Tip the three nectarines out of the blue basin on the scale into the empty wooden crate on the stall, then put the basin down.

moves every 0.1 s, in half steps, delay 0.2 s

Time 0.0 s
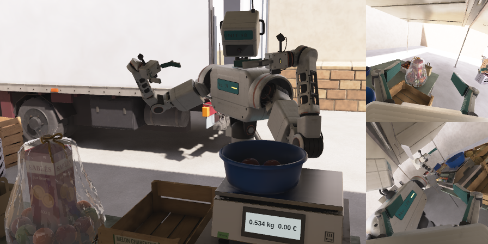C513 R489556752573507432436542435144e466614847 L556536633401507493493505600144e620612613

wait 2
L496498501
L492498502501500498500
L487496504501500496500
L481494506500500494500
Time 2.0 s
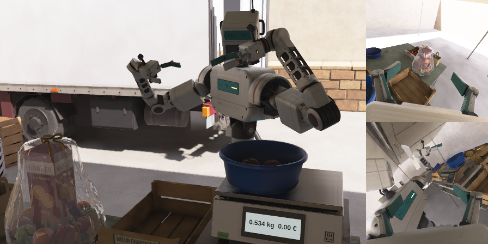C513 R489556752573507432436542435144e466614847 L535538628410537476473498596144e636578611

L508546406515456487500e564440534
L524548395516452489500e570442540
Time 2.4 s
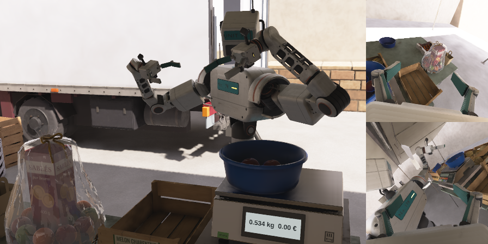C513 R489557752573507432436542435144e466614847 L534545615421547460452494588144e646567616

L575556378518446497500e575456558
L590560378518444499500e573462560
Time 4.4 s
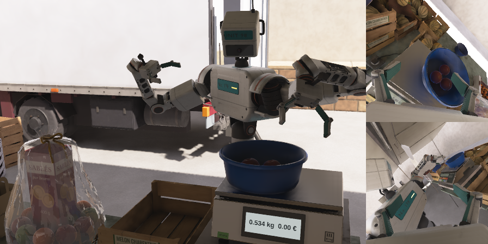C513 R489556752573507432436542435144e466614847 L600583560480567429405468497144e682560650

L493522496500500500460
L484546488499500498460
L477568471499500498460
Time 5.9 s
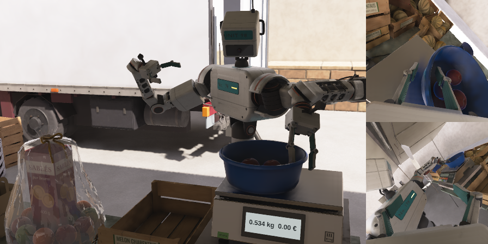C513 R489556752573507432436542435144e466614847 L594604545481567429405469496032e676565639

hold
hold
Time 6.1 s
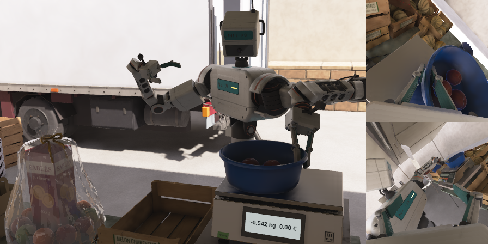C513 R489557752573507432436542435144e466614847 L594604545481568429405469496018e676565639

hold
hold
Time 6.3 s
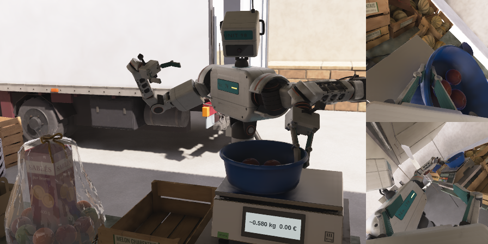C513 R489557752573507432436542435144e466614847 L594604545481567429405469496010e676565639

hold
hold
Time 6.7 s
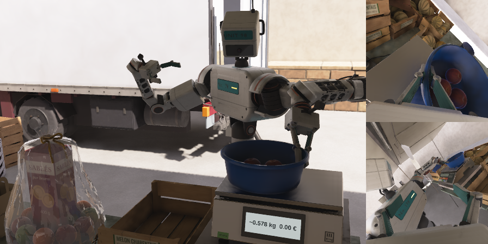C513 R489557752573507432436542435144e466614847 L594604545482568429405470496009e675564639

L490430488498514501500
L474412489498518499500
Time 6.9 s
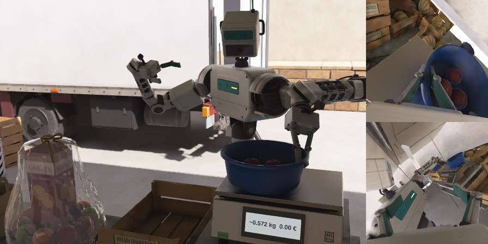C513 R489557752573507432436542435144e466614847 L594603545481568429404471497009e675564639

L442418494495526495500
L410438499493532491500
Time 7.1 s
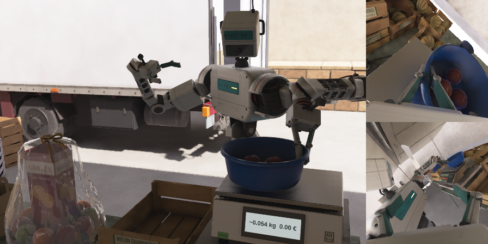C513 R489556752573507432436542435144e466614847 L593597543479568430404471500013e674563638

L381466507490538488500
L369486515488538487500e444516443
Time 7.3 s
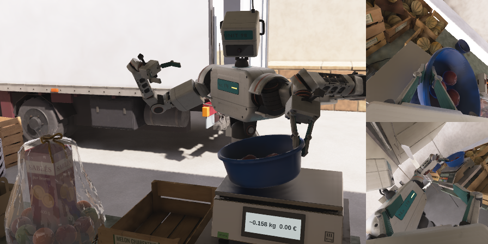C513 R489556752573507432436542435144e466614847 L589591543476568431404474508017e671562635

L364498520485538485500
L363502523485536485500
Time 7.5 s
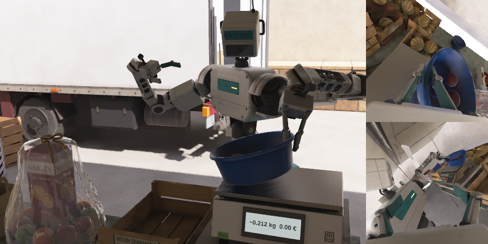C513 R489556752573507432436542435144e466614847 L579588543471567432404478519017e667562631

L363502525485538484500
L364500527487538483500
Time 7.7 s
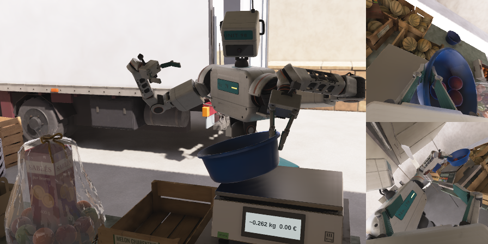C513 R489556752573507432436542435144e466614847 L568588545467566433406483529016e661564626

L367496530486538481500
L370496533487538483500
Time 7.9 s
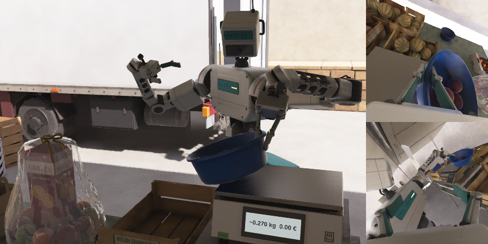C513 R489557752573507432436542435144e466614847 L557589547464565434409490539017e654566621

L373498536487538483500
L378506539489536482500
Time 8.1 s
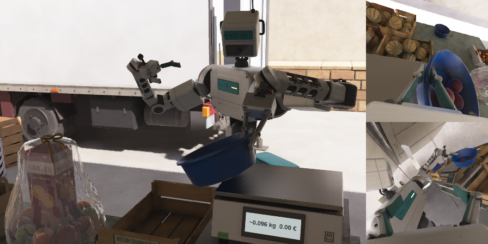C513 R489557751573507432436542435144e466614847 L546589549462565435413498550011e647570616

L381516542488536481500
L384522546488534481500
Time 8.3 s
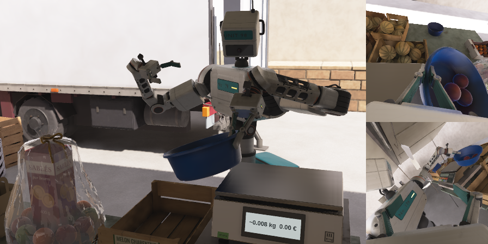C513 R489557752573507432436542435144e466614847 L536589552459565436419506558010e638576612

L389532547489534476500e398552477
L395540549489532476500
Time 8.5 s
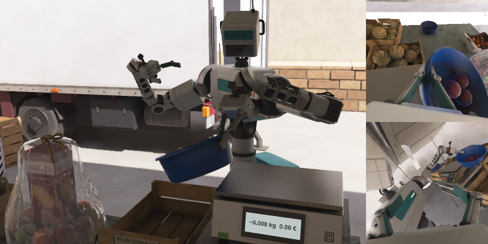C513 R489557751573507432436542435144e466614847 L526591555457566438426514566010e629582609

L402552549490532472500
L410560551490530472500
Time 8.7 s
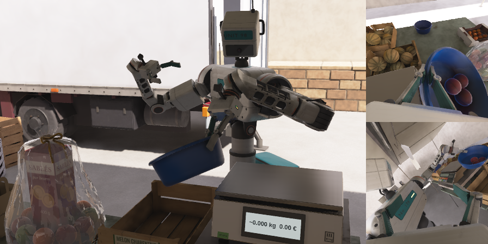C513 R489557752573507432436542435144e466614847 L517594559457567439434522572010e620586607

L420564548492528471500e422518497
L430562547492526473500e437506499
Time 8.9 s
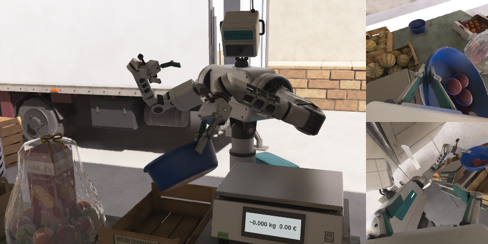C513 R489557752573507432436542435144e466614847 L509598563457568440443531576010e613588607

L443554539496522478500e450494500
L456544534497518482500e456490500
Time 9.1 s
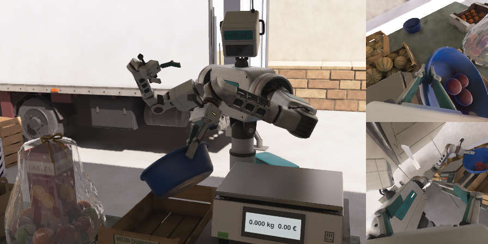C513 R489557752573507432436542435144e466614847 L503604566459570441452538579010e607589606

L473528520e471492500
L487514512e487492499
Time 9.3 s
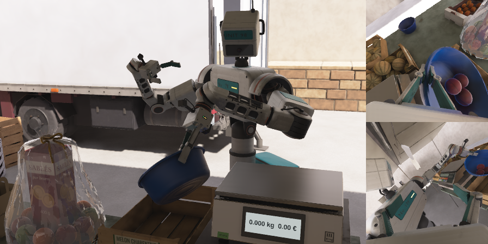C513 R489556752573507432436542435144e466614847 L498608569460571442459543580010e604589606

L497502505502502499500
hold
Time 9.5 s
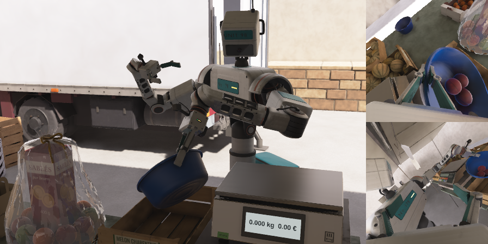C513 R489557752573507432436542435144e466614847 L496611571461572442463545581010e602588606

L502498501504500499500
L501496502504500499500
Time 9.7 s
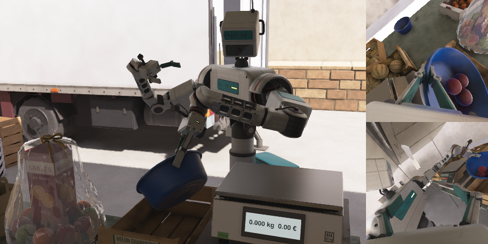C513 R489557752573507432436542435144e466614847 L496611571461572442464546581010e602588606

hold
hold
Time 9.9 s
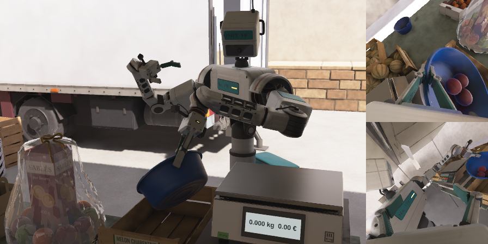C513 R489557752573507432436542435144e466614847 L496611571461572443464546581010e602588606

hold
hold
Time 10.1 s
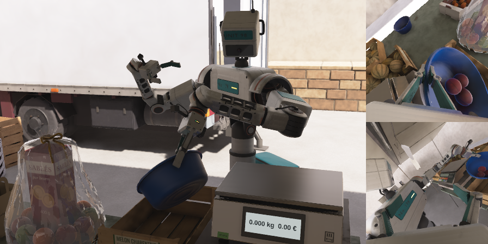C513 R489557752573507432436542435144e466614847 L496611571461572443464546582010e602588606

L493522510502506493500
L483550521500512485500
L473580535499518475500e468506503
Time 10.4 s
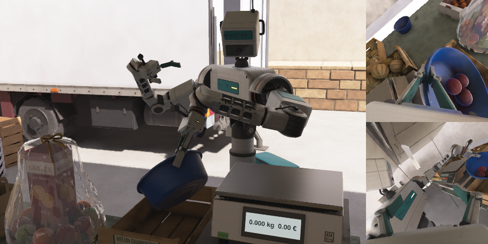C513 R489557752573507432436542435144e466614847 L495612572461572443465546582010e602588606

L465596543496522472500e455504504
L460600549495524468500e441496506
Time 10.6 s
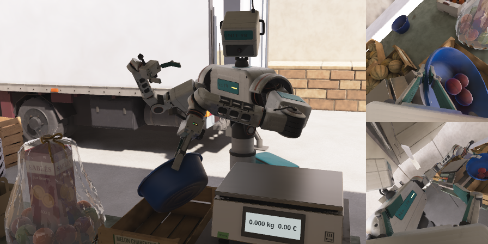C513 R489556752573507432436542435144e466614847 L493618574463574444472549583010e599589607

L457596552494524466500e434492509
L459578551493522467500e424482511
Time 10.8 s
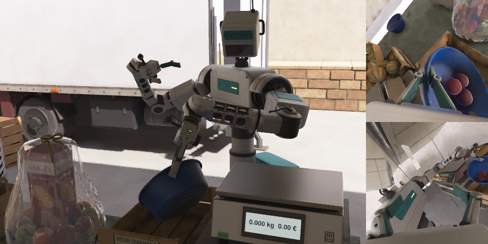C513 R489557752573507432436542435144e466614847 L490627578466576444481553583010e595589607

L459560547491520467500e423476514
L462538542490516472500e421466516
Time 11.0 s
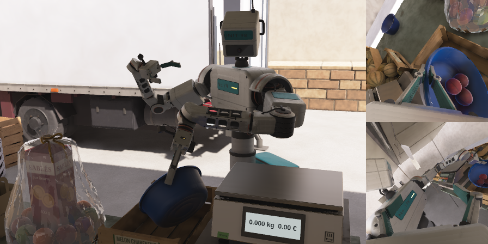C513 R489557752573507432436542435144e466614847 L487634582470577444492557582010e590588608

L465524537488512474500e428466518
L469510536487510477500e429464520
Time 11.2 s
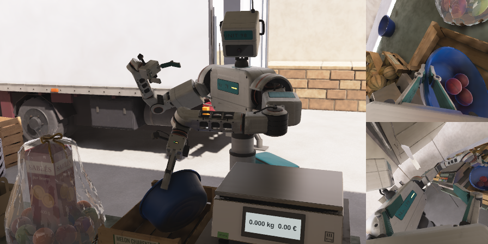C513 R489557752573507432436542435144e466614847 L483638585474577442501560580010e584586609

Re500500500 L469502536485510477500e428460525
L468498534485508477500e425460528
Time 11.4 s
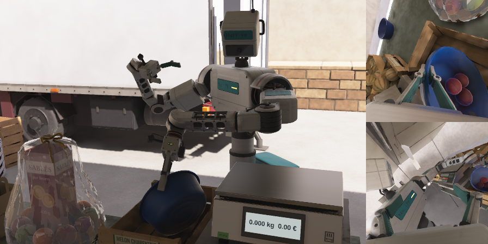C513 R489556752573507432436542435144e466614847 L480640588477576440507563577010e578583611

Re501498502 L468492534485508477500e424458532
L469490536483508478500e421460537
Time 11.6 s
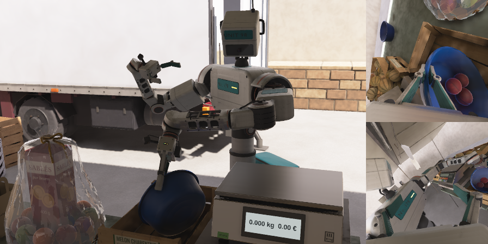C513 R489557752573507432436542435144e466614847 L478640591480575436513566574010e572580613

L469490538483506478500e422464541
L470492540481506478500e423466545
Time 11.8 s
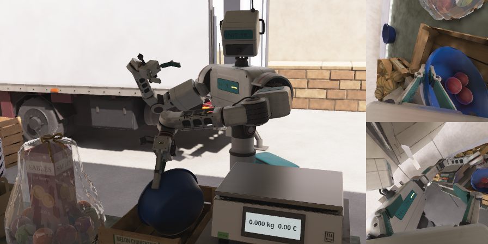C513 R489557752573507432436542435144e466614847 L475640593483573433519569570010e567577615

L470492540481506478500e423464549
L470492542481506478500e422460556
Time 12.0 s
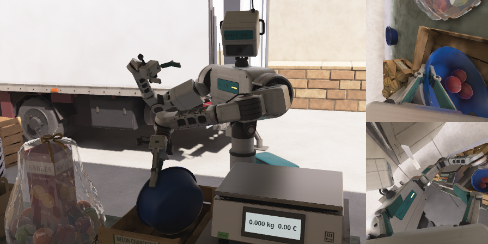C513 R489557752573507432436542435144e466614847 L473639596486570430524571566010e561575618

L472494541479506479500e420460562
L475498543479504479500e420464569
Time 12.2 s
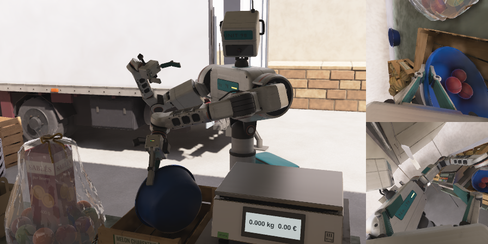C513 R489556752573507432436542435144e466614847 L470639600488566426529574561010e555572622

L473498543479506479500e421470573
L475500543479504479500e423474578
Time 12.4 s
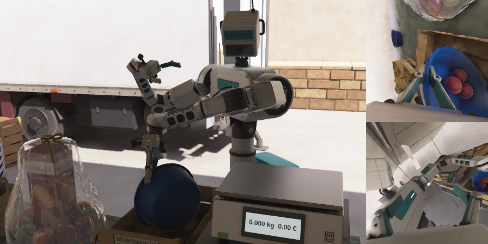C513 R489557752573507432436542435144e466614847 L468639603491562422534575556010e549569628

L477502544477504479500
L477504544476504482500
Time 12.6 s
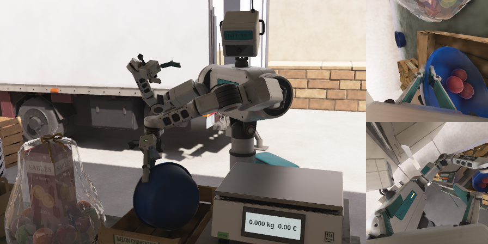C513 R489557752573507432436542435144e466614847 L466639606493558419539577551010e543566633

L478506546476504482500
L477508544479504483500
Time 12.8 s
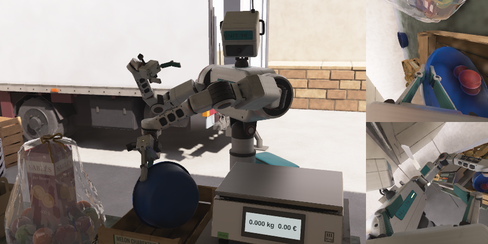C513 R489557752573507432436542435144e466614847 L464639610494552415543578545010e537566639

L481510541481504485500
L485508527485502490500
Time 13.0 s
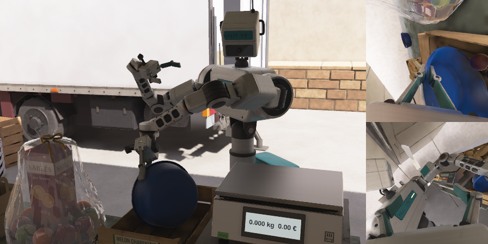C513 R489557752573507432436542435144e466614847 L462640613496547412547578540010e533567645

L492506515490502493500
hold
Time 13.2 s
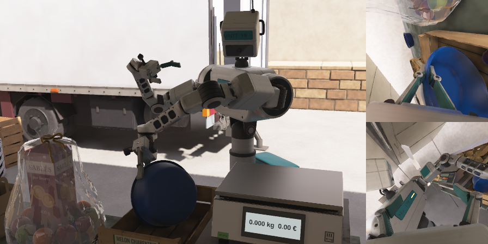C513 R489557752573507432436542435144e466614847 L460641616497543410550579536010e529568650

L501500502
hold
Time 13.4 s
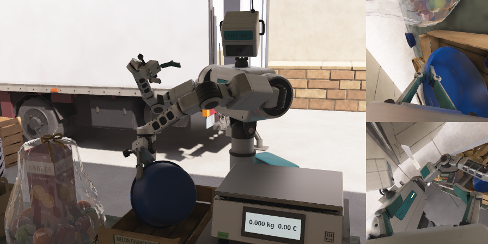C513 R489557752573507432436542435144e466614847 L460641617497541409551579534010e528569651

hold
hold
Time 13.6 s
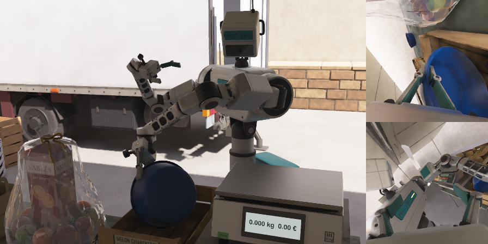C513 R489556752573507432436542435144e466614847 L460641617497541409552579534010e528569652

hold
L507476488508498500500
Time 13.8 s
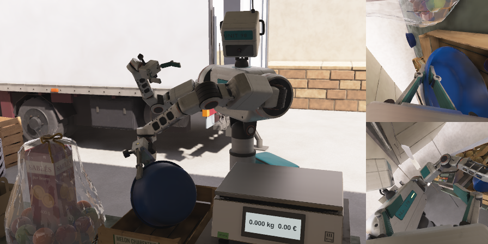C513 R489557752573507432436542435144e466614847 L460641617497541409552579534010e528569651

L513452473518498503500
L520424455529498508500
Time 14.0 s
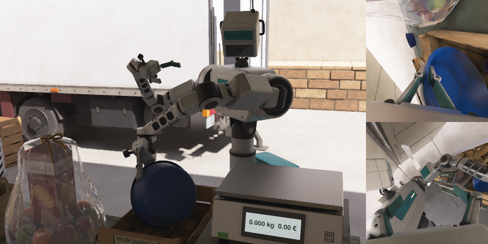C513 R489557752573507432436542435144e466614847 L460641617497542409552579534010e529568651

L528408444537496512500
L532402437540496516500
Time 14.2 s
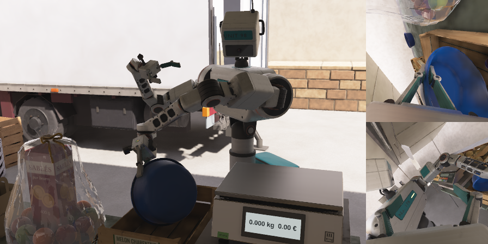C513 R489557752573507432436542435144e466614847 L462635614497548412550577540010e533563646

L533404434543496519500
L536414431540494524500
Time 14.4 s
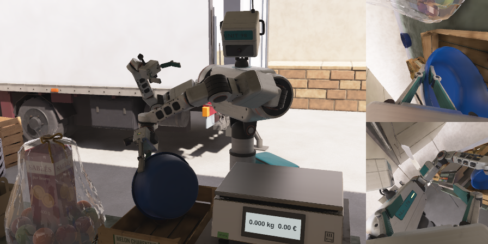C513 R489556752573507432436542435144e466614847 L464628609496557418546574549010e541557638

L540426430537492527500
L545440431534490530500
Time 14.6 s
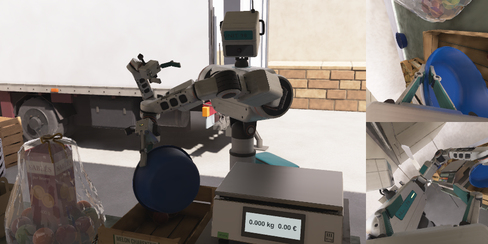C513 R489557752573507432436542435144e466614847 L467620603493566426541570559010e550554631

L545452433530488533500
L548464434527486536500
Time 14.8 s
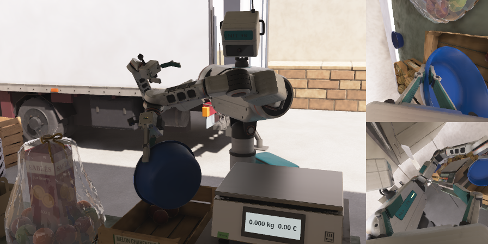C513 R489557752573507432436542435144e466614847 L470615597489573432533567566010e559553624

L548472436526484538500
L551478440522482540500
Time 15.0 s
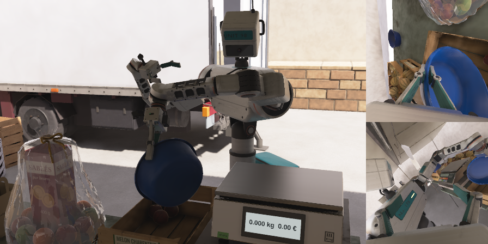C513 R489557752573507432436542435144e466614847 L474612592484577438524564573010e568554619

L554482441520480540500
L556484442517478539500
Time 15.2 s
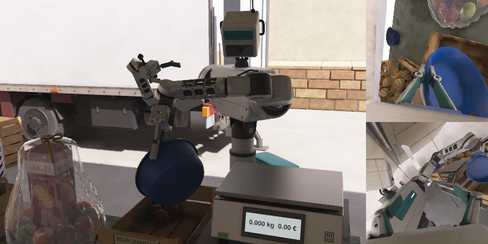C513 R489557752573507432436542435144e466614847 L478610587478579442513561578010e576556615

L559484444517478539500
L561482445515476539500
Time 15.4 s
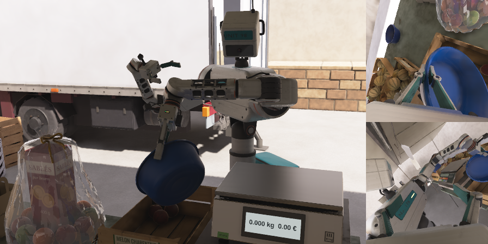C513 R489557752573507432436542435144e466614847 L482608582472579445501558582010e585559611

L564480446515476539500
L569474449515474537500
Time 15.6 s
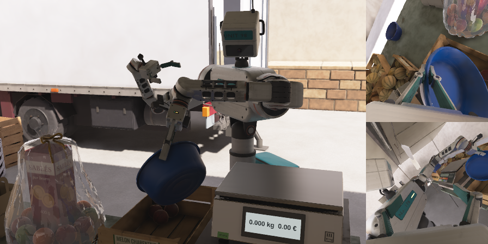C513 R489557752573507432436542435144e466614847 L487607578467578447490553584010e593562609

L571468449515474537500
L575462451512472536500
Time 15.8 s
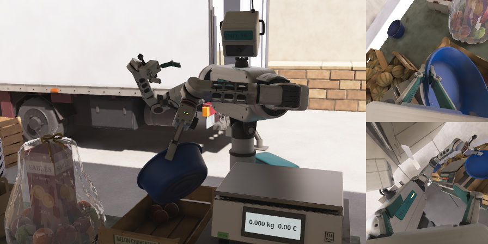C513 R489557752573507432436542435144e466614847 L492605573462576447478548585010e601565607

L579456450512470536500
L588452450514470534500
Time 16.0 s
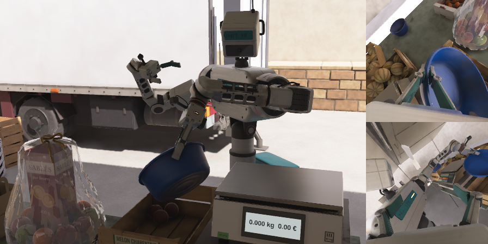C513 R489557752573507432436542435144e466614847 L498603569458574447467542585010e609568607

L592448451514468534500
L598446451514468534500
